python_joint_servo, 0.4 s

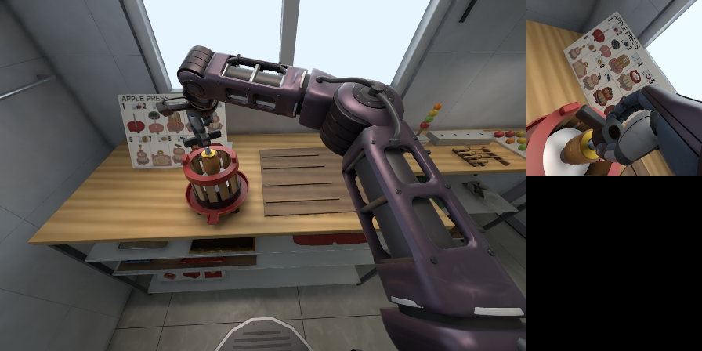R joints 107 3 -90 74 80 -69 46, 553 146 263, 0 0 -100, 87 49 0, 29, tips 13 17 105, 20 57 105, 6 59 105, -9 36 47, -18 35 42. Torso joints 603. Base. Camera 133 -4 527, 71 -3 -70, -4 -100 0
arm.servo_j([1.875, 0.052, -1.567, 1.290, 1.403, -1.199, 0.809])
arm.gripper.move(0.029)
arm.move_thumb(0.013, 0.017, 0.105)
arm.move_index(0.020, 0.057, 0.105)
arm.move_middle(0.006, 0.059, 0.105)
arm.move_ring(-0.009, 0.036, 0.047)
arm.move_little(-0.018, 0.035, 0.042)
torso.move(0.603)
base.move(0.000, 0.000, 0.000)

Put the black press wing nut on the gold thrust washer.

arm.servo_j([1.866, 0.066, -1.570, 1.307, 1.392, -1.189, 0.830])
arm.gripper.move(0.014)
arm.move_thumb(0.014, 0.037, 0.099)
arm.move_index(0.018, 0.048, 0.102)
arm.move_middle(0.005, 0.048, 0.101)
